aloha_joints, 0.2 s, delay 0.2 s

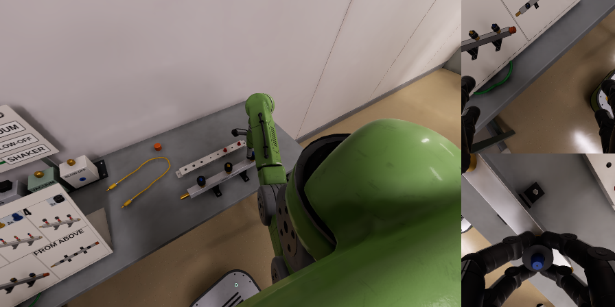R joints 32 -20 87 41 52 -138 63, 429 -420 108, 0 0 -100, 74 -68 0, 4, tips 19 -10 145, 18 10 145, -18 8 145, -18 -9 145. L joints 67 -30 70 70 99 -146 46, 347 430 109, 50 -35 -79, -73 -66 -18, 126, tips 18 74 147, 18 -74 147, -18 -74 147, -18 74 147. Torso joints 786. Base. Head -37 52. Camera 93 -47 746, 49 -37 -79, -60 -80 0
[1.164, -0.531, 1.220, 1.222, 1.735, -2.556, 0.795, 1.00, 0.018, 0.074, 0.147, 0.018, -0.074, 0.147, -0.018, -0.074, 0.147, -0.018, 0.074, 0.147, 0.565, -0.353, 1.513, 0.723, 0.912, -2.410, 1.093, 0.03, 0.019, -0.010, 0.145, 0.018, 0.010, 0.145, -0.018, 0.008, 0.145, -0.018, -0.009, 0.145, 0.786, 0.000, 0.000, 0.000, -0.648, 0.905]

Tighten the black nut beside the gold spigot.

[1.163, -0.530, 1.222, 1.219, 1.736, -2.557, 0.797, 1.00, 0.018, 0.074, 0.147, 0.018, -0.074, 0.147, -0.018, -0.074, 0.147, -0.018, 0.074, 0.147, 0.565, -0.353, 1.523, 0.718, 0.921, -2.414, 1.762, 0.00, 0.018, 0.000, 0.140, 0.018, -0.006, 0.137, -0.018, -0.009, 0.136, -0.018, 0.009, 0.136, 0.785, 0.000, 0.000, 0.000, -0.647, 0.905]
